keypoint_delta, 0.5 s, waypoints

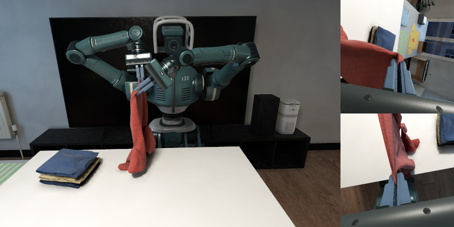R -129 172 905, 8 94 -34, -100 7 -4, 3. L -120 175 744, -80 56 -20, -59 -81 8, 4. Base. Camera 1373, 0 33 94, 100 1 0

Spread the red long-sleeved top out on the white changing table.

R523526469504489477513490477 L527520457503505499498498500 B500500500
